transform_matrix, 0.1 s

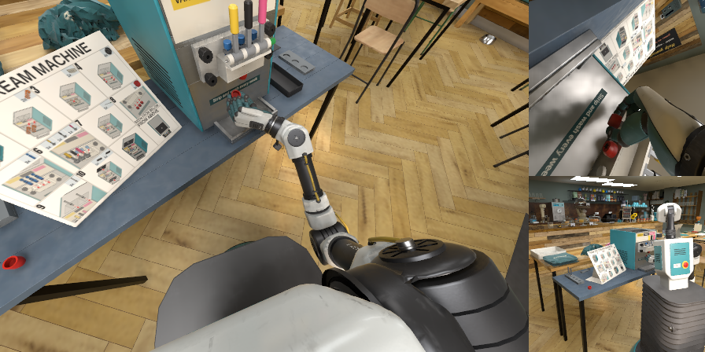R 618 -126 865, 97 12 21, -13 99 0, 14, tips 17 26 124, 15 64 125, 7 45 63, -10 43 56, -22 42 51. Base. Head -20 52. Camera 160 -29 1245, 40 -21 -89, -33 -94 7
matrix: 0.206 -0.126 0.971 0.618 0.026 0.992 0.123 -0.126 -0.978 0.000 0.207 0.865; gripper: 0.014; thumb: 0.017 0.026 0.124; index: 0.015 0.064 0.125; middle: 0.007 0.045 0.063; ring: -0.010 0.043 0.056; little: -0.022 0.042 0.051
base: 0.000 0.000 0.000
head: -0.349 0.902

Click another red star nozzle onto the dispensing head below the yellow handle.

matrix: 0.213 -0.126 0.969 0.621 0.024 0.992 0.123 -0.125 -0.977 -0.003 0.214 0.867; gripper: 0.000; thumb: 0.018 0.037 0.122; index: 0.017 0.054 0.122; ring: -0.011 0.042 0.056
